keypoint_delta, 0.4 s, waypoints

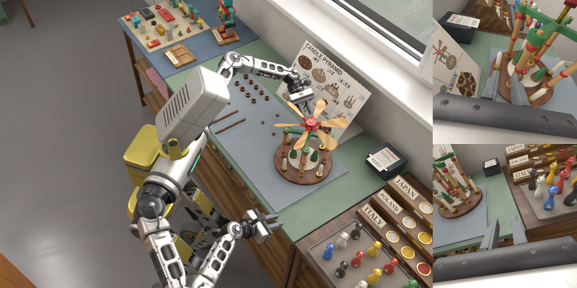R 168 1367 730, 81 42 42, 46 0 -89, 23. L 350 1372 1226, 35 46 -81, -92 -1 -40, 23. Base. Camera 1508, -3 78 62, 100 4 0

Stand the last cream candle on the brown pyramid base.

R500500500 L420469539551507522540506541 B500500500
